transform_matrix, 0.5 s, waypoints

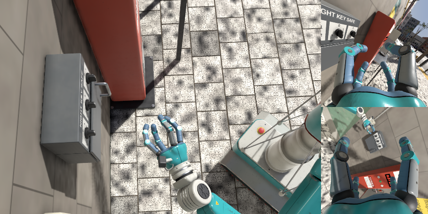R 280 -27 1516, 29 91 -29, 95 -23 21, 126, tips 0 -73 123, 72 0 123, 0 72 123, -72 0 123. L 431 547 1317, 93 -36 5, -15 -25 96, 56, tips 0 39 124, 30 0 124, 0 -30 124, -30 0 124. Camera 239 740 2263, 22 -24 -95, -74 -67 0
right matrix: -0.125 0.949 0.288 0.280 0.337 -0.233 0.912 -0.027 0.933 0.212 -0.291 1.516; gripper: 0.126; thumb: 0.000 -0.073 0.123; index: 0.072 0.000 0.123; middle: 0.000 0.072 0.123; ring: -0.072 0.000 0.123
left matrix: 0.328 -0.146 0.933 0.431 0.899 -0.254 -0.356 0.547 0.289 0.956 0.048 1.317; gripper: 0.056; thumb: 0.000 0.039 0.124; index: 0.030 0.000 0.124; middle: 0.000 -0.030 0.124; ring: -0.030 0.000 0.124

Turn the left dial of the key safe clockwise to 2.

right matrix: -0.126 0.949 0.288 0.280 0.337 -0.232 0.912 -0.027 0.933 0.212 -0.291 1.516
left matrix: -0.025 -0.051 0.998 0.482 0.987 0.155 0.032 0.596 -0.157 0.987 0.047 1.280; gripper: 0.030; thumb: 0.000 0.026 0.123; index: 0.027 0.000 0.123; middle: 0.000 -0.027 0.123; ring: -0.027 0.000 0.123
